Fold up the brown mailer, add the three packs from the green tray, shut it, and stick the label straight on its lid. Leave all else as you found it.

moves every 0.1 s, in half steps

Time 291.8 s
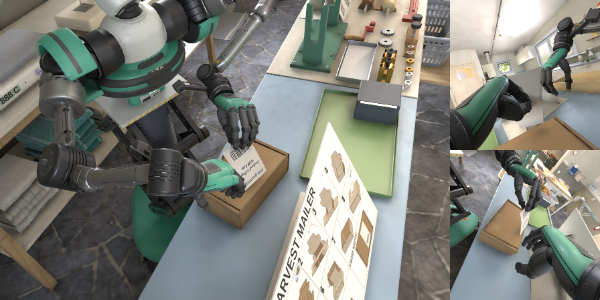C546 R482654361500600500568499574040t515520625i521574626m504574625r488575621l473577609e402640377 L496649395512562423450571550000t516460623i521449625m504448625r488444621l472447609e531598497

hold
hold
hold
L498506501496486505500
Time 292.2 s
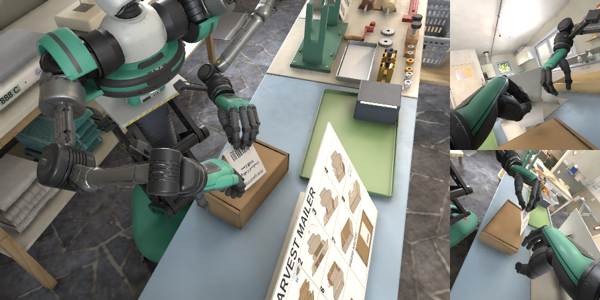C546 R482654361500600500568499574040t515520625i521574626m504574625r488575621l473577609e402640377 L496649395511562422450571550000t516460623i520449625m504448625r488444621l472447609e531598498

L497512500492472509500
L496520498490474507500
L496522501494480505500t502491497i500508497
L492524506497488502500t502493498i500506498
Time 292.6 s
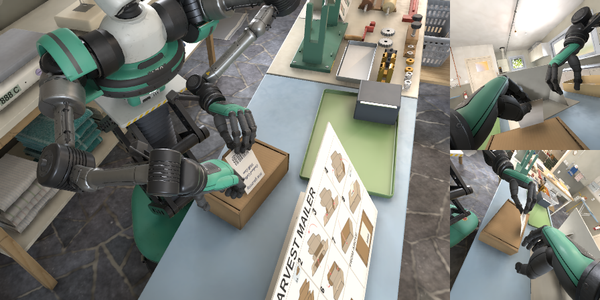C546 R482654361500600500568499574040t515520625i521574626m504574625r488575621l473577609e402640377 L496654395522558422438570535000t516460623i521449625m504448625r488445621l472447609e529605488

L486526511e500538483
L482526516t501494498e502538489
L479526518
L476530518
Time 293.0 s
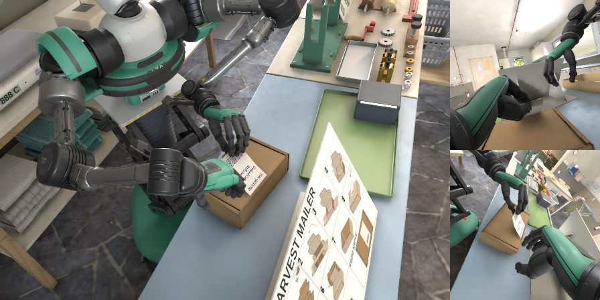C546 R482654362500600500568499574040t515520625i521574626m504574625r488575621l473577609e402640377 L491660399523558422438571534000t516460624i521449625m504448625r488445621l472447609e529611485

L478528514e498536487
L482526513e502544493
L487526512e501536494
L490524510e498530494
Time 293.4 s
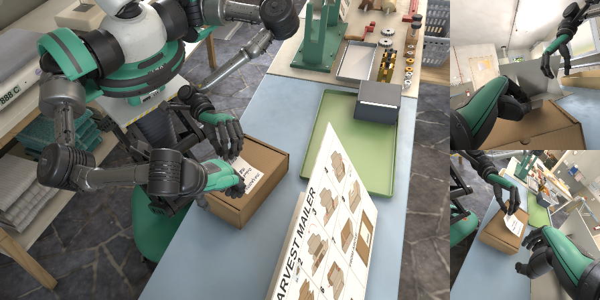C546 R482654361500600500568499574040t515520625i521574626m504574625r488575621l473577609e402640377 L488665401523558422438570534000t516460624i521449625m504448625r488445621l472447609e529619483

L490522507497500500500e499528496
L494514505e498522497
hold
hold
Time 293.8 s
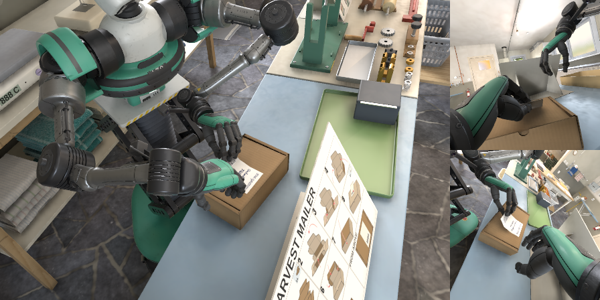C546 R482654361500600500568499574040t515520625i521574626m504574625r488575621l473577609e402640377 L487668402523557421438571534000t516460624i521449625m504448625r488445621l472447609e529623482

hold
R524514535
R549530568
R560536583
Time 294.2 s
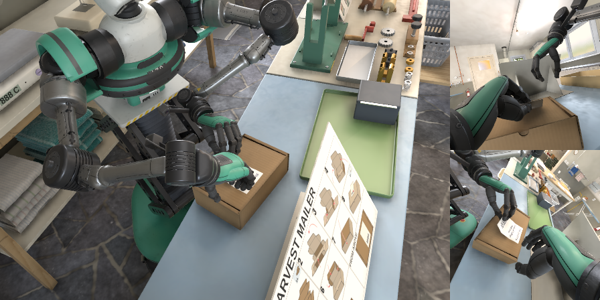C546 R489658371500600500568500574040t515520625i521574626m504574625r488575621l473577609e404643378 L487668402523557421438571534000t516460624i521449625m504448625r488445621l472447609e529623482

R559536581500498500500
R558536579
R551540574 L498500501
R531548554e514534519
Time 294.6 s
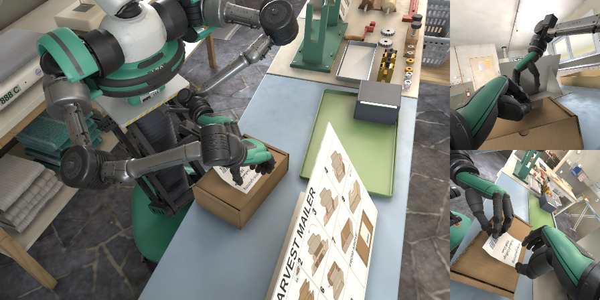C546 R500666386500600500567500574040t515520625i521574626m504574625r488575621l473577609e411648381 L487668402523557421438571534000t516460624i521449625m504448625r488445621l472447609e529623482

R509556531
R500548513
R498534504
R498522501
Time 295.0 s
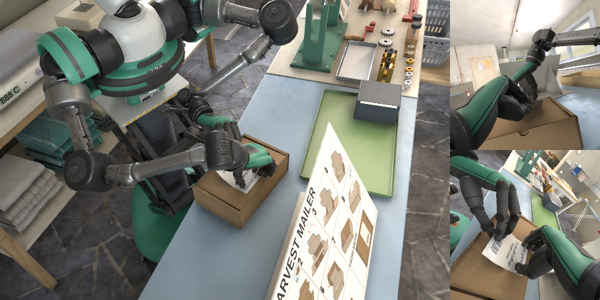C546 R501674390501600500567499574040t515519624i521573626m504574625r488575621l473577609e410653384 L487668402523557421438571534000t516460624i521449625m504447625r488445621l472447609e528623482

hold
R499520498i501502500 Lt502492498i500506498
Rm501502501
Lt502495498i500504498m500502499
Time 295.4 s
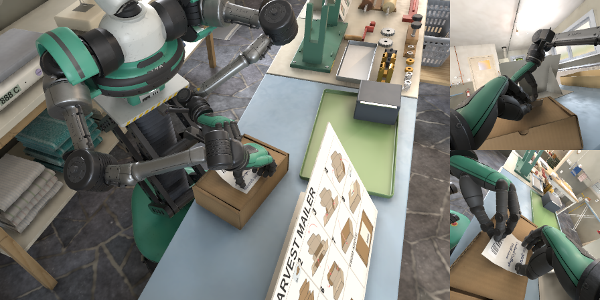C546 R501674390501600500567499574040t515518624i521573625m504573625r488575621l473577609e410653384 L487668402523557421438571534000t516460624i521449625m504447625r488445621l472447609e528623482

Lt500498499i499502499m500501499
Rt500502500i500502500 Lt500501500i499500500m500499500r500499500l500499500
Ri500503500m500503501 Lt500501500i500498500r500498500l500498500
Lt500502500i500498500m500498500r500497500l500497500
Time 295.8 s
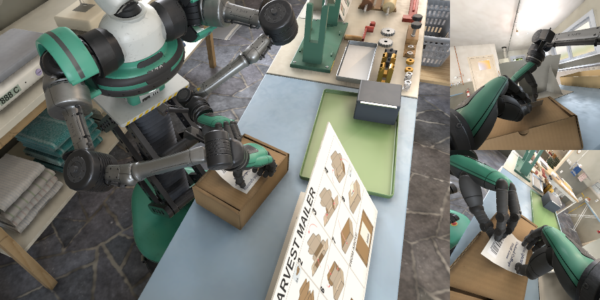C546 R501674390501600500567499574041t515519624i521574625m504574625r488575621l473577609e410653384 L487668402523557421438571534000t516461624i521448625m504446625r488443621l472445609e528623482

Lt500503500i500497500m500497500r500497500l500497500
Lt500507500i500492500m500493500r500494500l500493500
Rt500502500 Lt500513500i500487500m500489500r500491500l500491500
Ri500501500 Lt500514500r500493500l500492500
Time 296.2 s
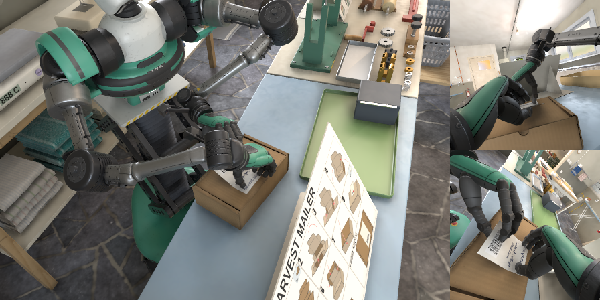C546 R501674390501600500567500574041t515519624i521575625m504574625r488575621l473577609e410653384 L487668402523557421438571534013t515468624i521441625m504439625r488437621l472439609e528623482

Lt500512500l500492500
Rm501503502 Lt501508500
hold
Rm500504502
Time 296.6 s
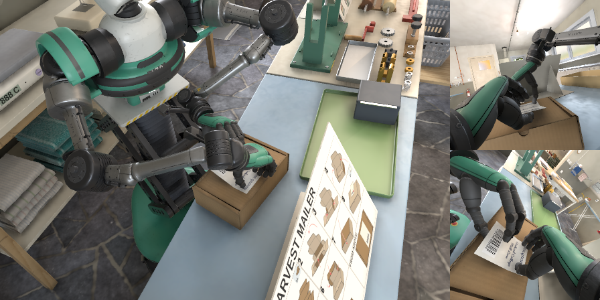C546 R501674390501600500567500574041t515519624i521575625m504574625r488575621l473577609e410653384 L487668402524557421438571533030t514479624i521434625m504434625r488433621l473431609e528623482

Rt500503500m500504502 Lt502501500
L498500501t501498500
Ri500499500 L498500501t500494501
L498500501t499493501
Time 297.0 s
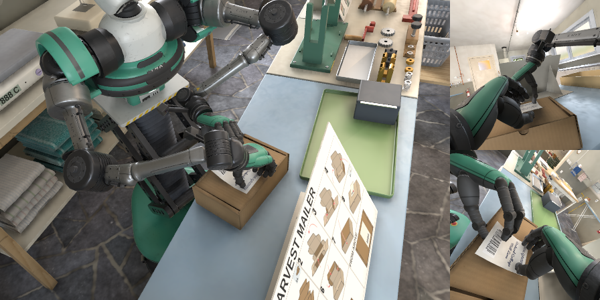C546 R501674390501600500567499574041t515519624i521575625m504574625r488575621l473577609e410653384 L486668403523557421438571534028t515477624i521434625m504434625r488433621l473431609e528623482

L498500501
Rm500505502
hold
hold
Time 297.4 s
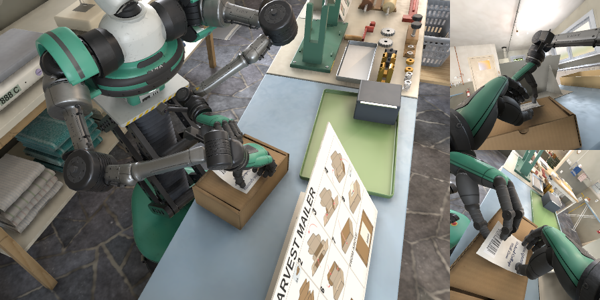C546 R501674390501600500567499574041t515519624i521575625m504574625r488575621l473577609e410653384 L486668403523557421438571534024t515473625i521434625m504434625r488433621l473431609e528624482

Rt500503501m500505503
L503502498
L505502496
Rt500503500
hold
Rm501506502
Rt500503499
L500500500t500502500i500498500m500497500r500497500l500498500
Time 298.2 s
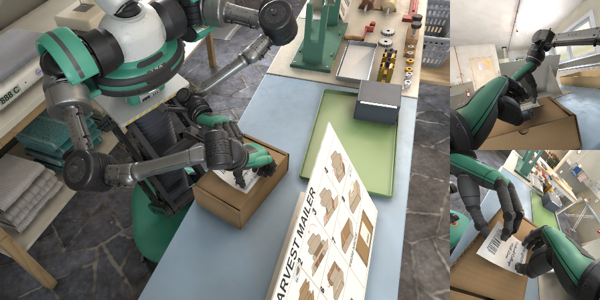C546 R501674390501600500567499574040t515519625i521575625m504574625r488575621l473577609e410653383 L486668403523557421438571534024t515473625i521434625m504434625r488433621l473431609e528624482

Rm500506502 L482496513t500508500i500492500m500492500r500492500l500492500
L469492529t500510499i500490500m500490500r500490500l500491500
L485488536500490500500l500492500e493504488
L505488539501482502500t500504500e502528503
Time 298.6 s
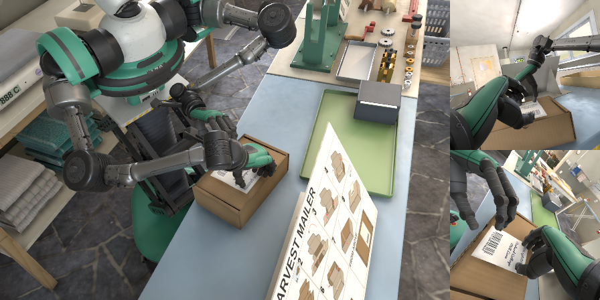C546 R501674390502600500567499574040t515519624i521575625m504574625r488575621l473577609e410653383 L482666408525557422437571532042t515481624i521424625m504424625r488424621l473422609e527625480

Rm500506502 L516488538501480502500e518604547
L534490535500476500500e516654581
L548492534499474498500e499646588
L557490535499472498500e487618585
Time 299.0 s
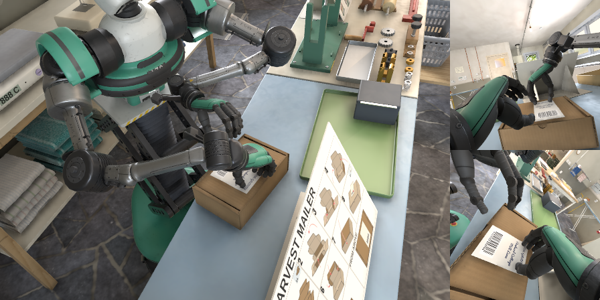C546 R501674390501600500567499574040t515519624i521575625m504574625r488575621l473577609e410653383 L488664417538559428432570522045t515483625i521423625m504423625r488423621l473420609e529651494

L573488540499468498500e483594583
L587486545498464497500e484570582
L595484546498464497500e487546575
L597482545499466498500e489526566
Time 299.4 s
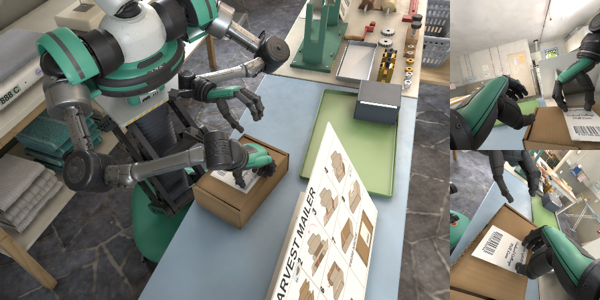C546 R501674390501600500567499574040t515519624i521575625m504574625r488575621l473577609e410653383 L503661426553558438429571506045t515483625i521423625m504423625r488423621l473420609e526666511

L595484543499466498500e492518556
L595484543499466498500e492514549
L597482542500466500500e488516544
L582486536500470500500e485518534
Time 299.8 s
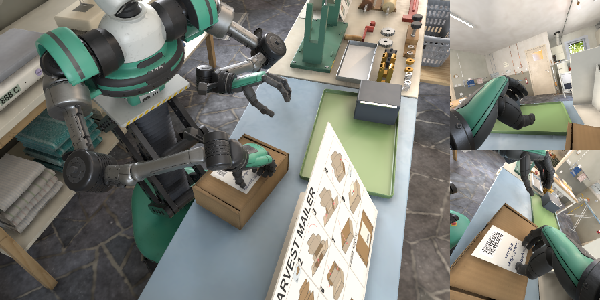C546 R501674390501600500567499574040t515519624i521575625m504574625r488575621l473577609e410653383 L527657438568558455430570486045t515483625i521423625m504423625r488423621l473420609e524670523

L546494518e489512516
L515498504499494498500
L503500498
Rm501507502
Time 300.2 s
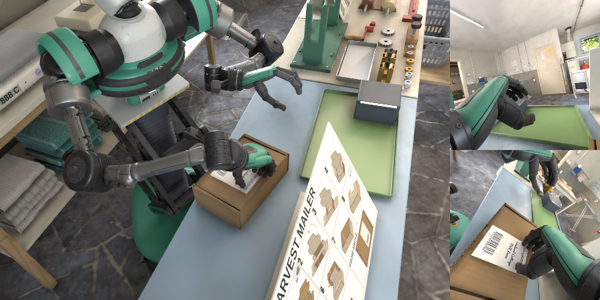C546 R501674390501600500567499574040t515519624i521575625m504574625r488575621l473577609e410653383 L532656441571558460432571481045t515483625i521423625m504423625r488423621l473420609e523671525

R502518499
R506516495
R505514496t500502500
R492512506m499506503
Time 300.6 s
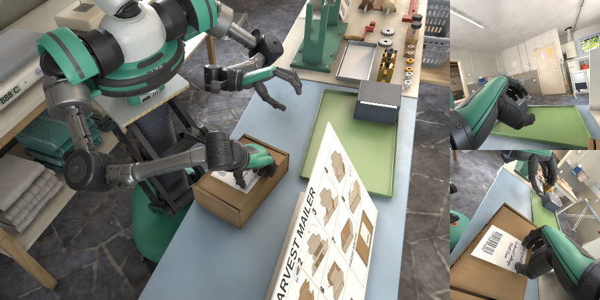C546 R501674390501600500567499574040t516520624i521575625m505574625r488575621l473577609e411653384 L532656440571557460432571481045t515483625i521423625m504423625r488423621l473420609e523671525

R479512516
R470514523
R471514522
R481512512
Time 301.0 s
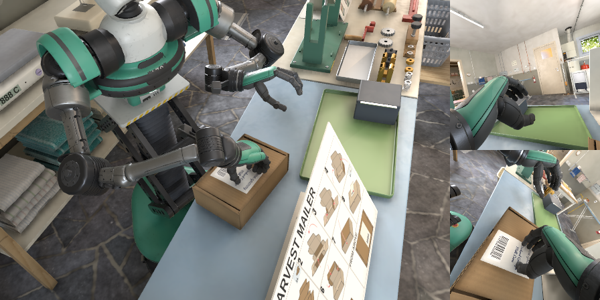C546 R498674393502600500567498574039t515521624i521575625m503576626r488575621l473577609e405655383 L533656440571558460432571481045t515483625i521423625m504423625r488423621l473420609e523671525

Rt501499501
Rm501503501
Rm501502501
R492514503t501498500m501501501
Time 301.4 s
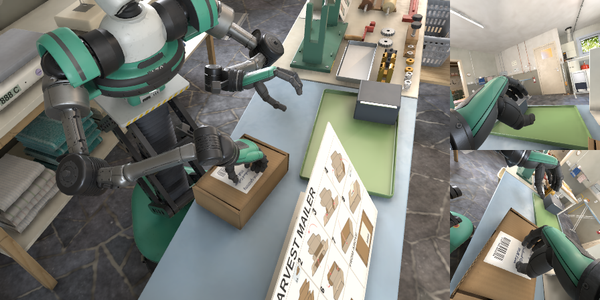C546 R496674394502600500567499574040t514522625i521575625m503577626r488575621l473577609e405655383 L532656440571558460432571481045t515483625i521423625m504423625r488423621l473420609e523671525

R483514510t501497500
R473514518t502497500m501500501
R468512521t502497500
R469512519t502498500m501500501
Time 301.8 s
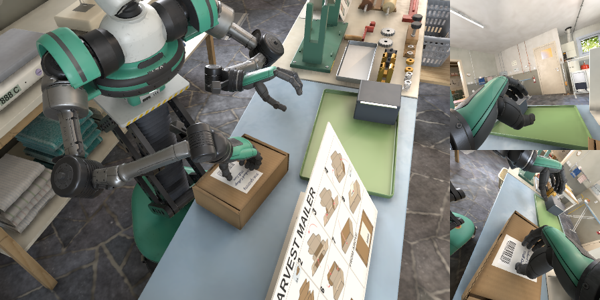C546 R493674397502600500567499574041t515519625i521575625m504576626r488575621l473577609e400657382 L533656440571558460432571481045t515483625i521423625m504423625r488423621l473420609e523671525

R470510520m501500501
R470510520
R470510520m501500500
R473508518t500501500
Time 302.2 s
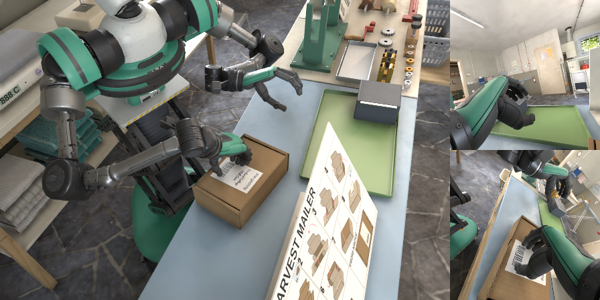C546 R487675401502600500567499574042t516518625i521575625m504575626r488575621l473577609e395658382 L533656440571558460432571481045t515483625i521423625m504423625r488423621l473420609e523671525

R483508510
hold
Rt501501500
hold
R498496497t501495500i500505500m501506501r500505500l500505500
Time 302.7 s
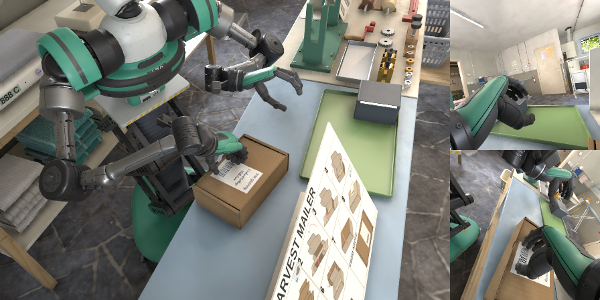C546 R485675403501600500567499574041t515519624i521575625m504575625r488575621l473577609e394658382 L533656440571558460432571481045t515483625i521423625m504423625r488423621l473420609e523671525

R494470492t501488500i500510500m501513501r500511500l500510500
R487446477t500485500i500514500m500517500r500514500l500510500
R471446449t500490500m499510499
R459454426m499503499
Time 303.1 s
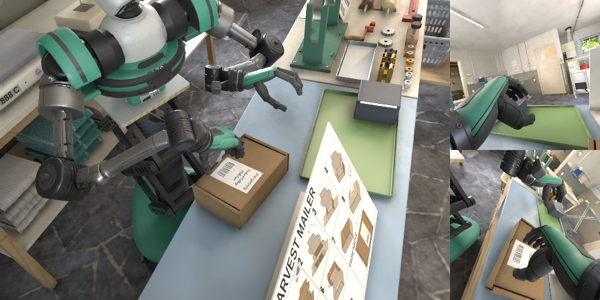C546 R481666397500600500567500574069t515505625i521588625m505591626r488588622l473588609e393654380 L533656440571558460432571481045t515483625i521423625m504423625r488423621l473420609e523671525

R453460415t500499500l500501500
R454462412l500502500
R455462414l500502499
R455462414l500502499
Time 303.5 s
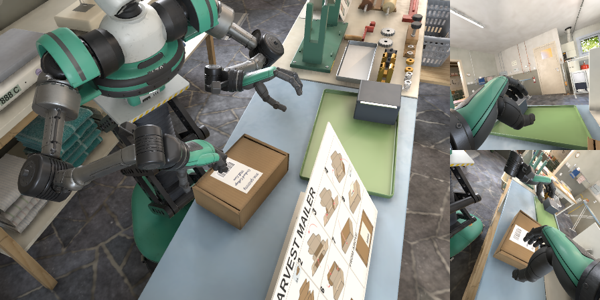C546 R471658378501600501567499574071t515504624i521589625m504590625r488589621l473589609e387648377 L532656440571558460432571481045t515483625i521423625m504423625r488423621l473420609e523671525

R453464415
R460468430
R479484463
R496496491
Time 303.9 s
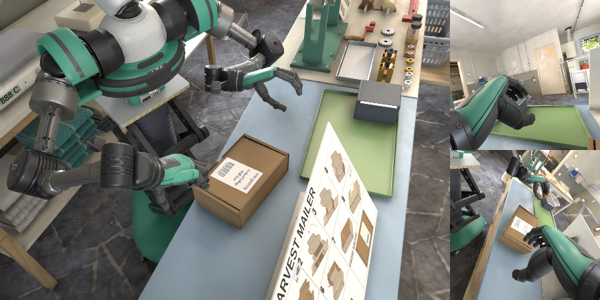C546 R463651364501600501567499574071t515504624i521589625m504590625r488589621l473588609e385643376 L532656440571558460432571481045t515483625i521423625m504423625r488423621l473420609e523671525

hold
R501500502
hold
hold
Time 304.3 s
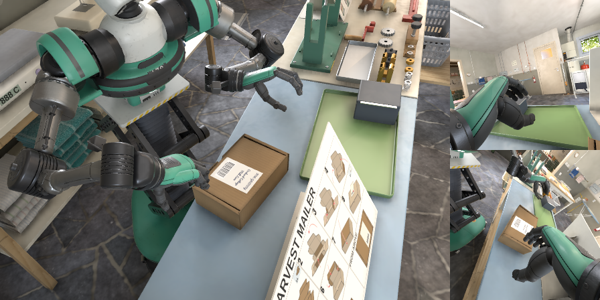C546 R463651364500600500567500574071t515504624i521589625m504590625r488589621l473588609e385643376 L533656440571558460432571481045t515483625i521423625m504423625r488423621l473420609e523671525

hold
hold
hold
hold
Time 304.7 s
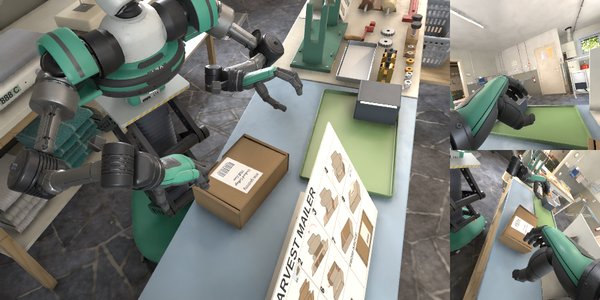C546 R463651364500600500567500574071t515504624i521589625m504590625r488589621l473588609e385643376 L533656440571558460432571481045t515483625i521423625m504423625r488423621l473420609e523671525

hold
hold
hold
hold
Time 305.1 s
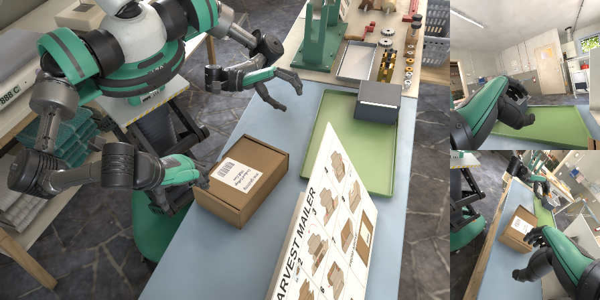C546 R463651364500600500567500574071t515504624i521589625m504590625r488589621l473588609e385643376 L533656440571558460432571481045t515483625i521423625m504423625r488423621l473420609e523671525

done
